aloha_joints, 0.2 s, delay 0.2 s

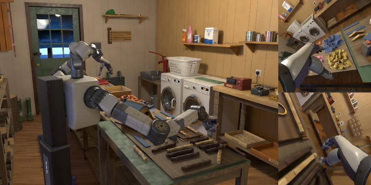R joints 44 54 -32 75 53 -48 -15, 693 -490 81, 28 -26 -92, 93 30 20, 29, tips 15 25 124, 24 68 125, 6 69 125, -10 40 66, -22 39 60. L joints 106 76 -67 110 -94 94 -147, 480 380 366, 0 0 -100, -100 0 0, 96, tips 15 12 123, 21 -106 124, 4 -106 125, -13 -107 122, -28 -104 102. Torso joints 683. Base. Camera -593 -1330 685, 62 75 -23, 77 -64 0
[1.845, 1.329, -1.174, 1.919, -1.640, 1.634, -2.570, 1.00, 0.015, 0.012, 0.123, 0.021, -0.106, 0.124, 0.004, -0.106, 0.125, -0.013, -0.107, 0.122, -0.028, -0.104, 0.102, 0.768, 0.947, -0.567, 1.305, 0.932, -0.830, -0.264, 0.30, 0.015, 0.025, 0.124, 0.024, 0.068, 0.125, 0.006, 0.069, 0.125, -0.010, 0.040, 0.066, -0.022, 0.039, 0.060, 0.683, 0.000, 0.000, 0.000]

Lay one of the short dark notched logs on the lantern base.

[1.845, 1.329, -1.174, 1.919, -1.640, 1.634, -2.570, 1.00, 0.015, 0.012, 0.123, 0.021, -0.106, 0.124, 0.004, -0.106, 0.125, -0.013, -0.107, 0.122, -0.028, -0.104, 0.102, 0.814, 0.956, -0.572, 1.217, 1.305, -0.921, -0.775, 0.31, 0.015, 0.024, 0.124, 0.024, 0.069, 0.125, 0.006, 0.069, 0.125, -0.010, 0.040, 0.066, -0.021, 0.039, 0.060, 0.683, 0.000, 0.000, 0.000]
